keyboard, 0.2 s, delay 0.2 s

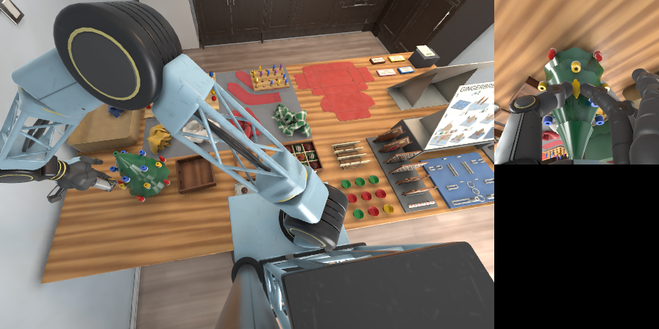R -541 662 248, 7 98 20, -83 -5 55, 9, tips 0 -18 175, 30 95 176, 0 15 178, -30 95 176. Base. Camera 1654, 0 90 43, 100 0 0

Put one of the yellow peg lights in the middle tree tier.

> f2 x9
